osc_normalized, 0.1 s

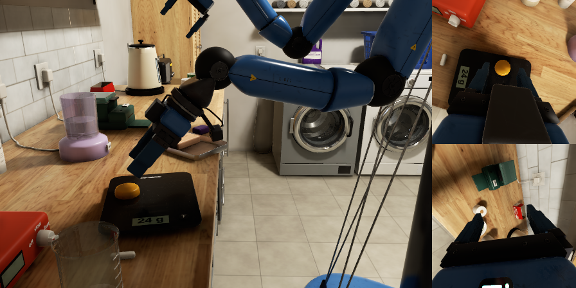R 667 -235 320, 67 -2 -74, 74 -9 67, 94. L 674 337 85, 65 14 -74, 21 -98 0, 62. Camera 504 965 338, 4 -94 -33, -100 -4 -1

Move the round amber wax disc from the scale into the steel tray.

[0.000, 0.000, 0.000, 0.000, 0.000, 0.000, -1.00, 0.002, 0.005, -0.003, 0.000, 0.000, 0.000, -0.32]
